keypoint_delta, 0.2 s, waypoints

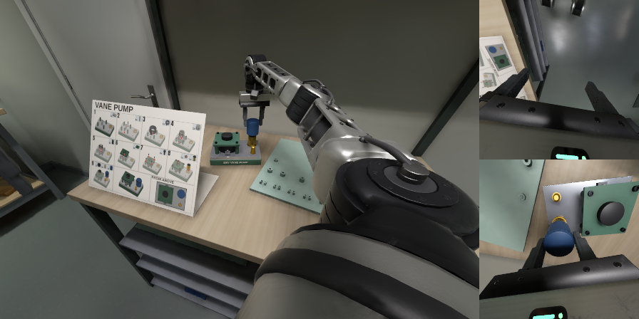R 55 288 653, 0 100 0, -99 0 -15, 53. L -309 149 105, 0 100 0, -62 0 -79, 110. Base. Head -52 36. Camera 437, 0 59 81, 100 0 0

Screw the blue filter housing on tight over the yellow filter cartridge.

R499518500491500498511500501 B500500500 E500500
